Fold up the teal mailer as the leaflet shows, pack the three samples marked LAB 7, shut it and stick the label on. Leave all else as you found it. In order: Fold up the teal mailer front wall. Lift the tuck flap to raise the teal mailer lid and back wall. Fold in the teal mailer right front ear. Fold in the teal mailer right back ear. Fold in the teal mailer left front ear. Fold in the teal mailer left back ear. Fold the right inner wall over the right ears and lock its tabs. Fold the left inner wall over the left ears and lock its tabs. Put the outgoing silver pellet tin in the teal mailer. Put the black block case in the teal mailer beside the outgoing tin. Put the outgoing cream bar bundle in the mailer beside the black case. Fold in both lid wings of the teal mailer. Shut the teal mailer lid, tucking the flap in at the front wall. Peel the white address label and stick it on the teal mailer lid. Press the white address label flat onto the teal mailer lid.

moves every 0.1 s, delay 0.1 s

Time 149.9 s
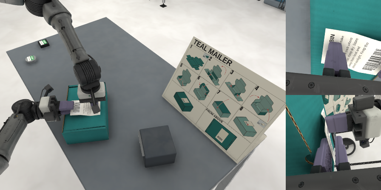C547 R433661387599500512500400500009e385640303 L453666390500600500401500487000e409580447

R484500497
R479500497 L500501500
R473499497e490504496 L500498500e502495500
R468498496500500500540e489504496 L499493500
R469495496500500500540 L491490499
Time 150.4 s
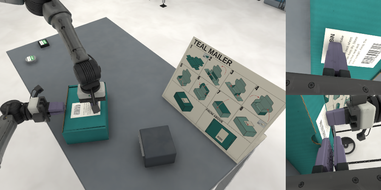C547 R422661386599501513501400500007e381642301 L453665390500600500401500487000e409580447

R471492496500500499540 L481491498
R476490497500500499540 L477498498
R481490498500500500540 L479505497
R490493498500500500540 L487511498
R497497499500500500540 L494511499
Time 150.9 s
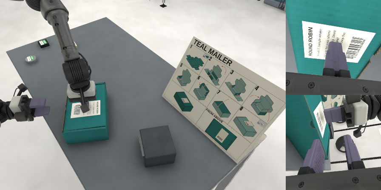C547 R409656384599500513500400500041e375644299 L444664389500600500401500487000e409577451

R501500500500500500540 L500507500
R501500501501500500539
hold
hold
hold
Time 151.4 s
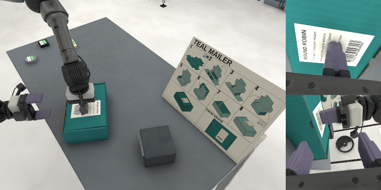C547 R408656384599500513500400499086e375644298 L443666389500600500401500487000e408579451

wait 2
L500501500
L500498500
L499493500
L492490499
L484491498e500491506
